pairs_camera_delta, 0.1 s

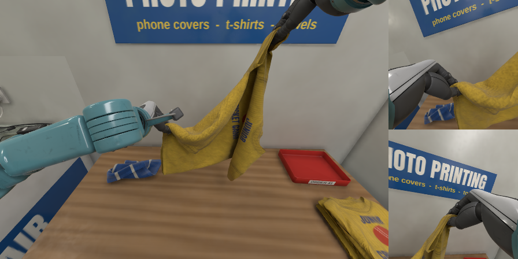R 184 -209 351, -34 30 89, 41 -80 42, 0, tips 15 38 125, 22 49 125, 4 45 125. L -81 -5 453, 35 44 83, 40 73 -55, 0, tips 16 -37 125, 22 -51 126, 5 -47 124. Base. Head 0 33. Camera 604, 0 -84 -55

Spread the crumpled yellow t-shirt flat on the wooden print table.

R: position x=+6 y=+6 z=-4 rotation rx=-1.0 ry=-4.4 rz=-5.2 thumb thumb_x=+5 thumb_y=+38 thumb_z=-21 index index_x=-4 index_y=-25 index_z=-14 middle middle_x=+2 middle_y=-10 middle_z=-6 | L: position x=-21 y=-25 z=-16 rotation rx=+1.0 ry=+1.9 rz=+7.2 thumb thumb_x=+5 thumb_y=-38 thumb_z=-21 index index_x=-5 index_y=+26 index_z=-14 middle middle_x=+0 middle_y=+10 middle_z=-6 | head pan=+0.0 tilt=+0.2
